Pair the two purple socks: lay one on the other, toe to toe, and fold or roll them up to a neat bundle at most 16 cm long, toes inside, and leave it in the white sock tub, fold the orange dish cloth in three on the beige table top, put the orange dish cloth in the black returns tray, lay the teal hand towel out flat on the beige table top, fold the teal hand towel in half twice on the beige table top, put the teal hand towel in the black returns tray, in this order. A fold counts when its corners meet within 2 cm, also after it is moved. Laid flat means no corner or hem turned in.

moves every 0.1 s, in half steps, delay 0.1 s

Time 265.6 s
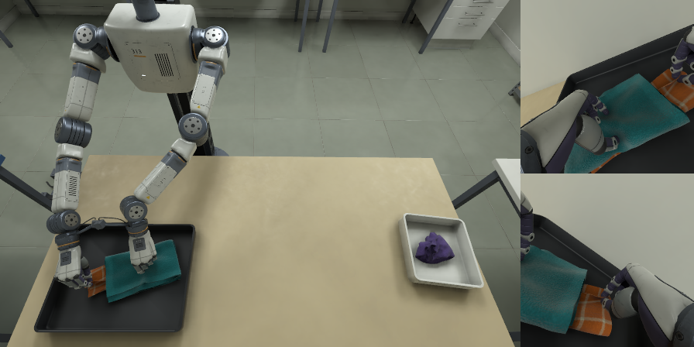C557 R360732297520590462516459410000t513540623i518552624m507544567r490542559l478541553e334677415 L399732315484598493468501595029t514484624i515423626m507456572r490459564l478460557e445666409

R501500496497502503500t502491501i497510501m499500506r500499505
R501500496497502503500t500493500i498507500l500499502 Lm500500501
R502500495497502503500t500497500i499503500m500500502r500500502l500500501
R501496496497500503500t500498500i500503500l500500501 L500498500l500500501
R498476494500500500500 L500482500
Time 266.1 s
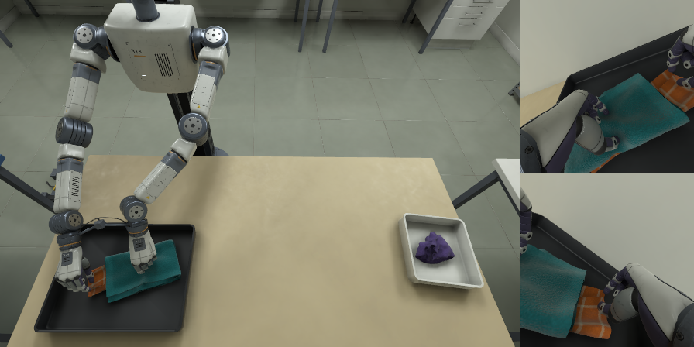C557 R360732296517590459516456411009t515530624i515563625m506544574r490540566l478539559e335677414 L399732315484598493468501595029t514483624i515423626m507456573r491459564l479461558e445666409

R494456496503498497500t500497500i500504500 L500464500
R494444502507498495500e460480499 L505452502t501501500i500498500r500500501e538478487
R500444513509496497500t500495500i500505500 L515450512497502497500t500504500i500497500m500500501e559478486
R513456536515496501500 L541458528494504494500t500505500i500496500
R526472561518498504500t500496500i500504500 L565470545493508492500t500501500i500501500
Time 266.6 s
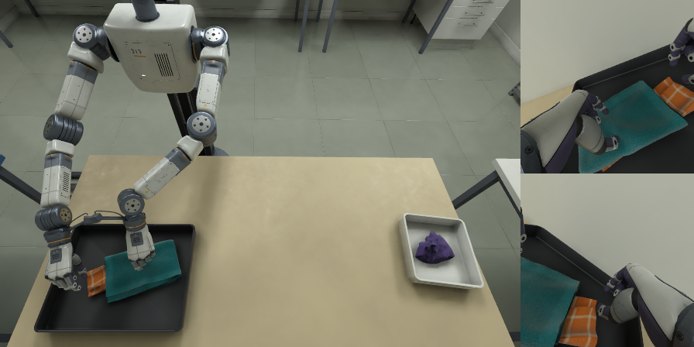C557 R360720297520591464517461409015t515526624i515568625m507544574r490540566l478539559e327674415 L401722317486599492469504595031t515484624i515421626m507456573r491459565l479461559e453662407

R532478580520500508500t500496500i500503500 L581474556490510489500t500499500
R535480587522498509500t500495500i500504500 L585474561490510489500t500495500i500505500
R531480578522498507500t500496500i500504500 L577474558490508489500t500494499i500505499e610488525
R527486565519498506500 L565480547490508491500t500497500i500502500e589484524
R518492538 L539490527t500495499i500506499e553492518
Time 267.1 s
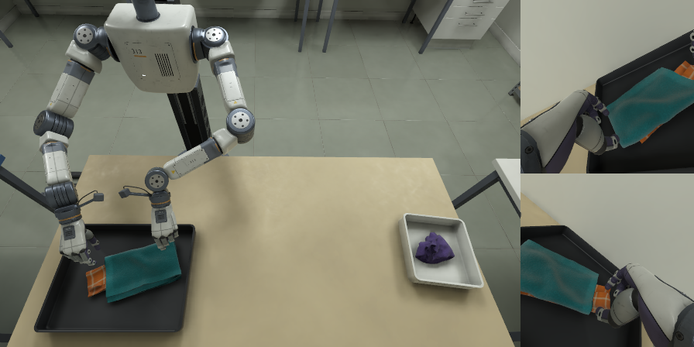C557 R367715318513597481520479404024t515520624i515574625m507544574r490540566l478539559e314676421 L422715331494598482477516596025t515481624i515426625m507456574r491459565l479461559e485661410

R507498514 L516498509499502498500t500501500i500499500
Li500499500
R500502500
hold
hold
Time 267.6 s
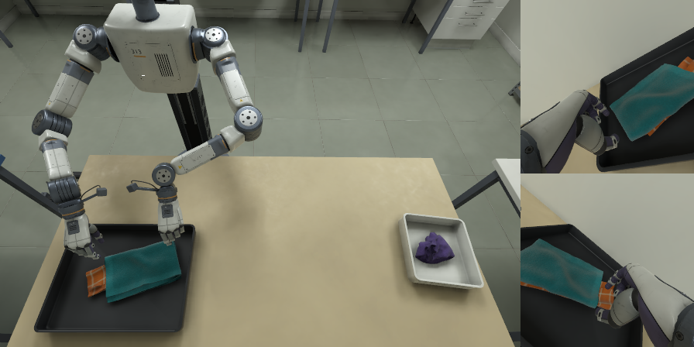C557 R369714321513598484521482404025t515519624i515575625m506544574r490540566l478539559e312676422 L425714333495598481479517596025t515481624i515426625m507456574r491459565l479461559e492660412

hold
R502500499
R502500499
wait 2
R506518494493494498500i500499500 L489520500501494502500t500498500i500502500
R512538485488488496500t500501500 L478542497503488503500t501493499i501507499m500500499r499500499l500500499
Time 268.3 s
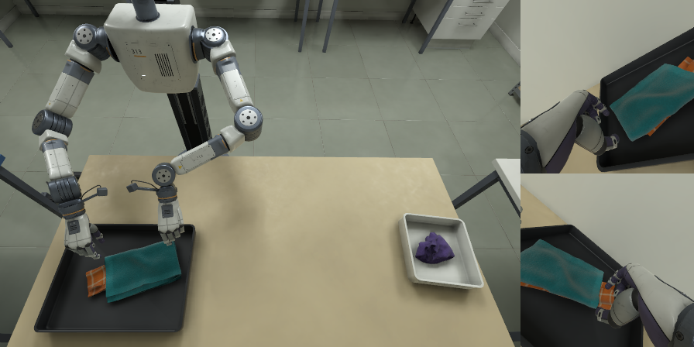C557 R369714321513598484521482404025t515519624i515575625m506544574r490540566l478539559e313677422 L425714333495598481479517596025t515481624i515426625m507456574r491459565l479461559e491661412

R513552483485486495500 L471556497505486502500t500498500i500502500m500501500r500500501l500500501
R511550483485486495500 L476556498503488503500t500492499i500507499m500500499r500500499l500500499
R507548491490492495500 L485550499t499502501i499497501m500500501r500500501l500500501
R503544497 L494546502501496502500e481516500
R502540499 L500540500t500504501
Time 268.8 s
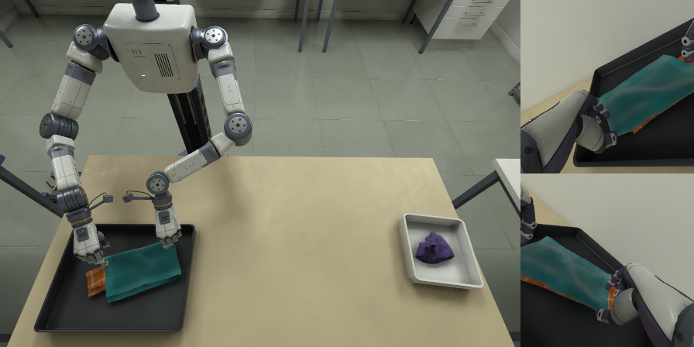C557 R372726318519595476529471409024t515520624i515574625m506544574r490540566l478539559e316681423 L420727333494598484470514594016t515475624i515431625m507456573r490460565l479461559e483668412

R500538500500500500500 L500540500i500499500
R500526500 L498526501
L500508500t500498500i500503500
R502500499496500499500t500505499i500495499r500500499 L502502499497500499500t501493499i501507499m500500499r500500499l501500499
R501500497493500498500t500504500i500495500r500500499 L503504497495500498500t500495500i500505500m499500500r500501500l501500500
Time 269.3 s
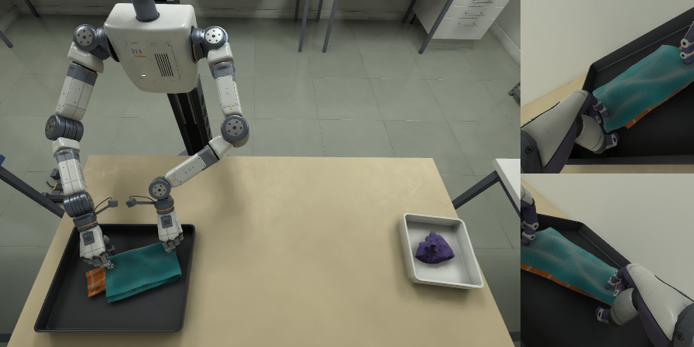C557 R372733318519595475530470409024t515520624i515574625m506544574r490540566l478539559e318684424 L419734333494598483469514594022t515478625i515427626m507456574r490460566l478461560e480670412

R501502496490500497500r500500501 L502504495495500498500t500495499i500505499r500500499l500500499
R500502494490500497500t500502501i500497501r500500501 L501504496495500498500t500490498i501511498m500500498r500500498l500499498
R502500493t500503500i500495500 L502504495495500498500t501484495i502517495m500500497r500500497l501500497
R502498493t500504500i500495500 Lt501485496m500500497r500500497l501500497
R504498492504500501500t500505500i500495500 L503504497497500499500i502513496m500500497r500500497
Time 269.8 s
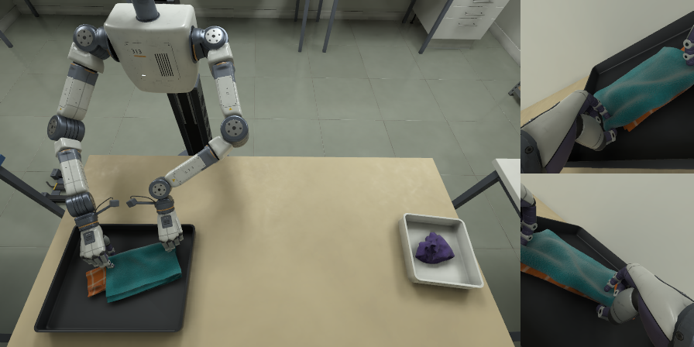C557 R373733316521593469529464411016t515525624i516568626m507544574r490540566l478539559e318685425 L420734331496598478469520593006t516468623i516437624m506456572r490460564l479461558e480671413

R502498493512500504500i500495500 L501502497m500500497r500500497l500500498
R502496493517500507500t500504500i500495500 L501502496t501489497m500500497r500500497l500500498
R502494493519500506500t499504500i500494500e514468472 L502502495503500501500i501510497m500500497l500499498
R504498492521500505500t499505500 L502504495t501488497i501510497m500500497r500499497l500499498
R503496490519500506500t500505500i501492500 L502502495503500501500i501511497m500500497l500499498
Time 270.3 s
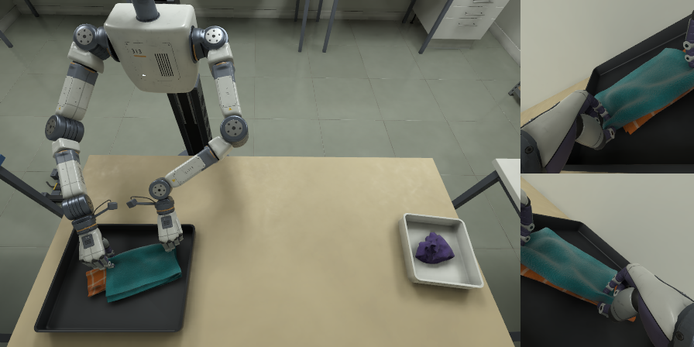C557 R373732315518596479530474408007t515531625i515561626m507544574r490540566l478539559e321680420 L420734330496597477469520593002t515466623i516441623m506456567r490460559l479461554e480671412

R502496493519500506500t500506500i501491499 L502502495i502511497m500500497l500499498
R502496493517500507500t500507499i502490498 L502502495502500499500t502487496i502512496m500499498r499499499
R501500496512500504500t500508499i501494498 Li502512496l500499499
R501500497t500509497i502488496r500500499 L501502497m500499499r500499499
R499490496490500497500t501515495i503481494m500500497r500500497l500500498 L501492497496500499500r500499499
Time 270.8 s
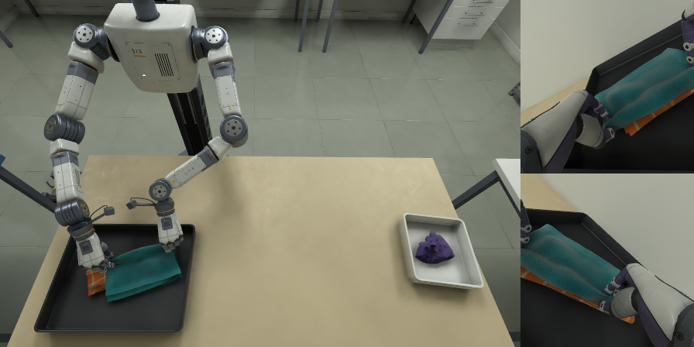C557 R374731314513599494531490405002t515533626i516557627m507544574r490540566l478539559e328674415 L421734329496598479469519593002t515465623i516441624m506456563r490459557l478459551e479670412

R501478496481500494500t501520492i504476491l501500497 L502480495490500497500t502486496r500498499
R499474498477500493500m500500497r500500497 L502474495488500496500i502512496
R501474497478500493500t501520493m500500497r500500497l501501497 L501474496490500497500
R499484498485500495500m500500497r500500497 L503482497493500498500i502513496
Rm500500497r500500497l500500498 Lt502486495
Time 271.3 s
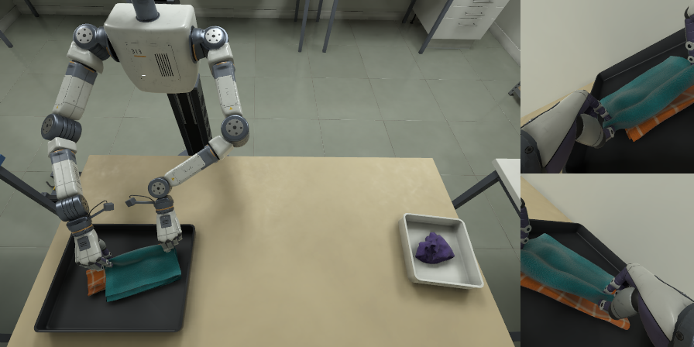C557 R374725313518596478530474408000t516535625i517555627m507544569r490540562l479540555e321677419 L421728328498596471470527591001t514464623i516442624m506455563r490457556l478458551e481669412

R500500500m500500497r500500497l500500498
Rm500500497l500500498 Lt502485495i502514495
R502496499497500499500m500500497r500501497l500501498 L499496498499500498500
R505480490486500496500m500500497l500501498 L502478489488500496500
R507464478476500491500m500501498 L507456478476500491500e504484494
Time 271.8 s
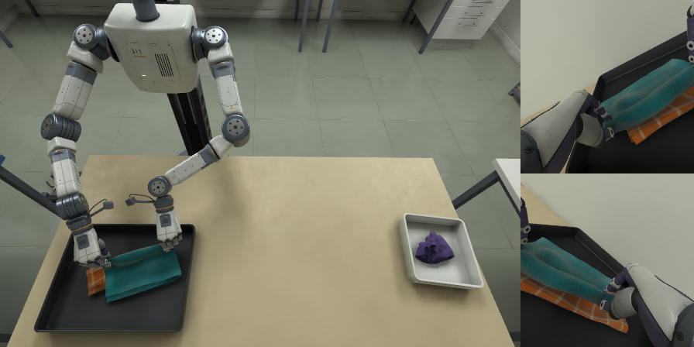C557 R374725312518596477530472409000t516535625i517555627m507544565r490540558l479540553e321678419 L421728328499595470470528591000t514464623i516443624m506455562r490457556l478458551e481669412

R510452469468500488500r499501499l500501499 L511442471469500490500e504480492
R511448464466500488500m500501499 L513438464466502488500e504482494
R514448461467502490500i503477491r500502499 L515438457467502490500e502484495
R515448457471504491500 L516440450471504491500
R518448454477506493500 L518442443478506493500
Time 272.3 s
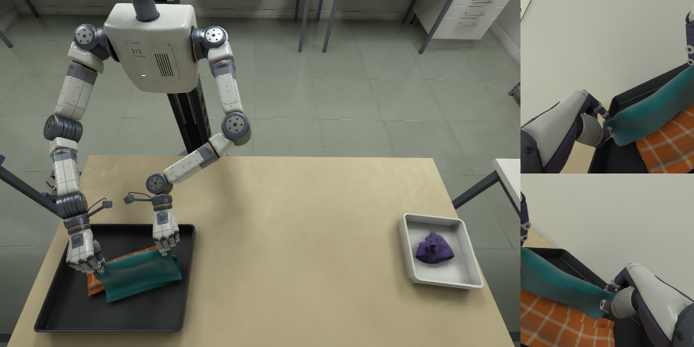C557 R377713304526584453526447419000t516536624i517556627m507545563r490542556l478542551e322679419 L424713319506584447474553581000t514464623i516442625m506455562r490457556l478458551e482665411

R518444454481508494500 L520444442482508496500
R513436476488510496500 L515438459486510496500
R504428505493512498500 L509428482490512497500e527464497
R492426543496514499500 L496424520497514499500e546456503
R482434576500516500500 L491432554503514501500e556460510
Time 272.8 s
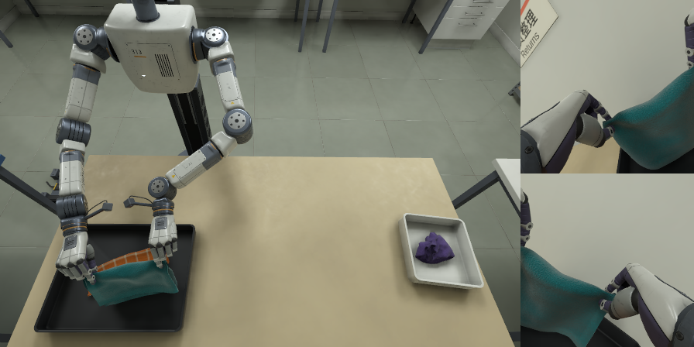C557 R381696296526576440518435426000t515536624i517556627m507545562r490543556l478542551e331681418 L428697307505575434483566574000t514463623i516442625m506455562r490457556l478458551e484659409

R484454599501514502500 L493454579503514501500e562476519
R493476608501510502500 L497478590500512500500e562490525
R502496614500508500500 L503496599500510500500e559498528
R504502615500508500500 L505502600500508500500e553504530
R505504617498508501500 L505504600498508501500e547508530
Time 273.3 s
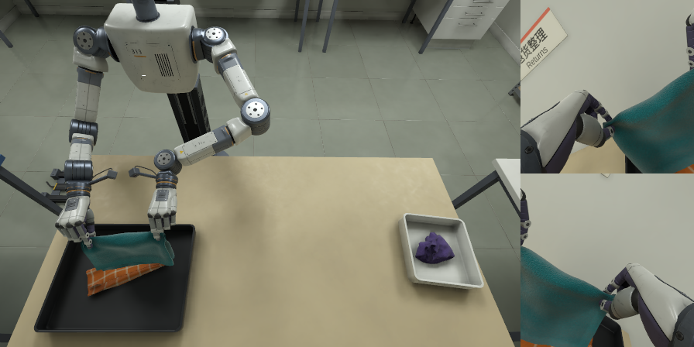C557 R377686320518575437509435425000t515536624i517556627m507545562r490543556l478542551e326698434 L427686326497576435491565575000t514464623i516442625m506455562r490457556l478458551e500653414

R507506618498508501500 L504506602498508501500e545508531
R507506616500506500500 L504506602497508499500e540510530
R507506616500506500500e493536577 L504506602499508498500e536510530
R506508614498506501500e497534582 L503506601500508500500e531510529
R507512610498506501500e502530584 L504510596498506501500e526514527
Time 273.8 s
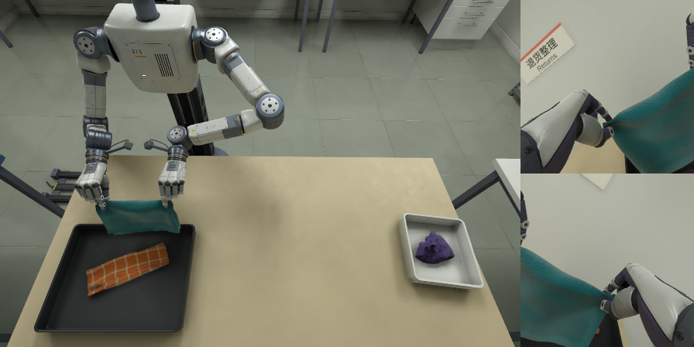C557 R378687353513574434502433425000t515536624i517556627m507545562r490543556l478542551e324712459 L428687355492574433498567575000t515464623i516442625m506455562r490457556l478458551e513655424

R508530588498504501500e502526586 L504530577496504499500e516524522
R508554559494502500500e501522587 L503552550494504500500
R507574532492500501500e502516584 L499572528494502500500
R502578518492500501500e504512577 L500578517491500499500
R502572525 L500572523
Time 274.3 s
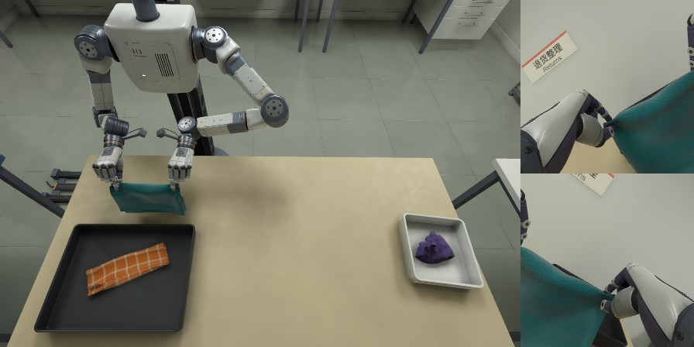C557 R379696370510571430500430429000t515536624i517556627m507545562r490543556l478542551e325717477 L428696370490571431500570572000t515463623i516442625m506455562r490457556l478458551e515662428

R502564535 L500562536
R502550548502498499500 L499548547504500501500
R500540555508500499500 L499540553509500501500e500520511
R499532558513500500500 L499532558513500500500e501514510
R500530559517500500500 L500528559516500499500e502514512
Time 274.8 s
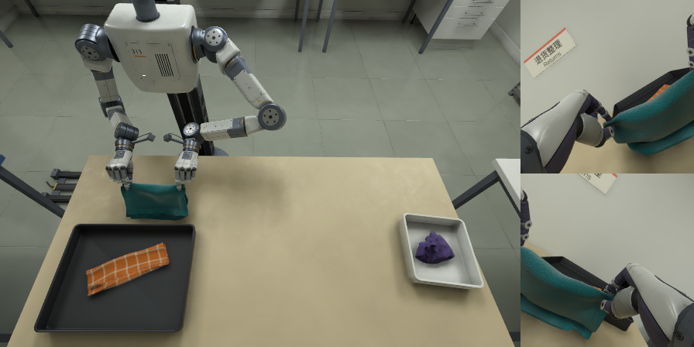C557 R379711380511571431500430428000t515536624i517556627m507545562r490543556l478542551e326718495 L428712380490571431500570572000t515463623i516442625m506455562r490457556l478458551e514671432

R501530557519500500500 L501530557519500500500e503516514
R499534553519500500500 L501534552519500500500t502485495e502516512
R501538544520500502500 L501538544519500500500e500514511
R501542538522500501500 L499544539522500501500e499512509
R500546532523500500500 L499546532523500500500i502514495
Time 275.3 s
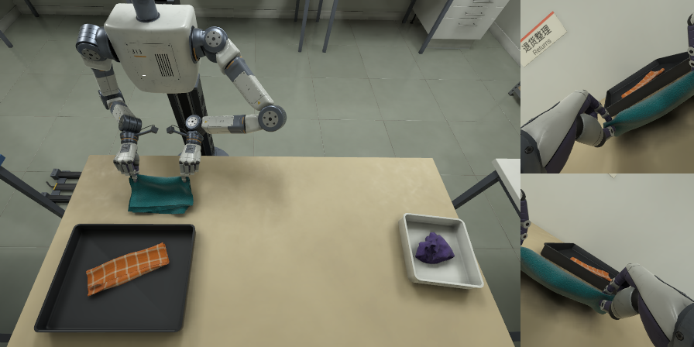C557 R379720394510581443500443418000t515535625i517555627m507545562r490543556l478542551e323716505 L428721395490581443500557582000t515464624i516443625m506455562r490457556l478458551e514676435

R499548528525500500500 L499548528525500500500
R499548522525500500500 L499546522525500500500
R500544517523498500500 L500542517525500500500i502514495
R499528509515500501500t502520493 L501526510t502483494
R499508503506500500500 L501508502506500500500
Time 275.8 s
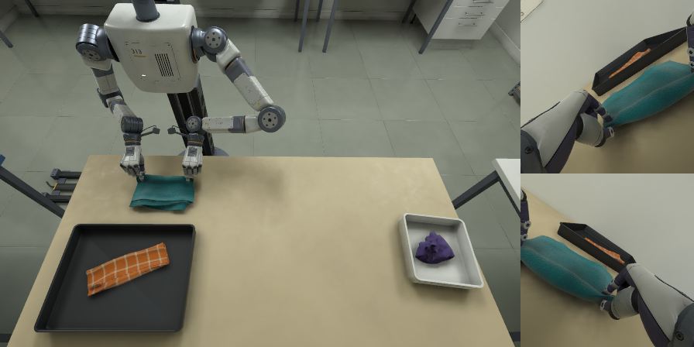C557 R379733402511592462500462408000t515534625i517554626m507545562r490543556l478542551e321715507 L428733402490592462500538592000t515465624i516444624m506455562r490457556l478458551e514678437

R501502502 L500502500e500494494
hold
hold
hold
R501476485492500501500e497502486 L501476485491500499500
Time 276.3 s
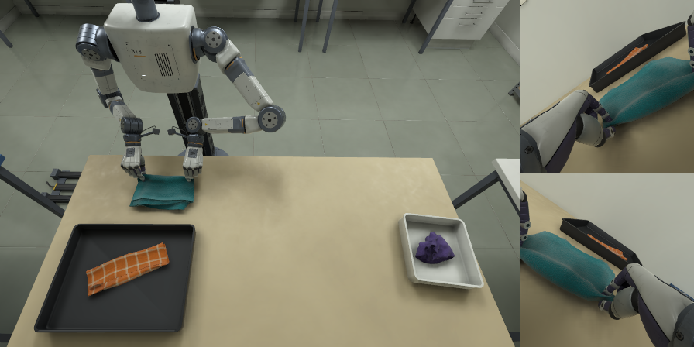C557 R379734403511593464500464407001t515534625i517554626m507545562r490543556l478542551e321715506 L428734403490593464500536593000t514465624i516444624m506455562r490457556l478458551e514678436

R500450470481500500500 L500450470481500500500
R501432460475500500500t502521493 L501432460475500500500
R499424456472500499500 L499424456473500501500e504478488
R500424451473500501500 L501424453472500499500e503474484
R501426447475500500500 L501426447474502498500i503515494e503470484
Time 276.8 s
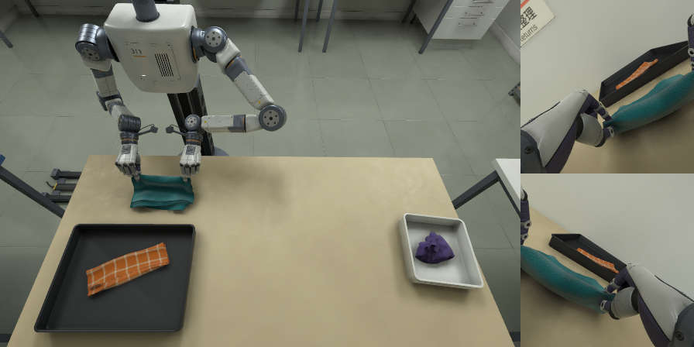C557 R379719393511585448500447415000t514535625i517554626m507545562r490543556l478542551e323716499 L428719393490585448499552585000t514464624i516443625m506455562r490457556l478458551e515673433

R500428434477500500500 L500430434478500499500e504468482
R501430423478500499500 L501430423479500501500e502464480
R499432413483500500500 L499434413481500500500e499462479
R501436411485500499500 L501436411484500501500e500462481
R500446420487500500500 L500446422487500500500e499470484
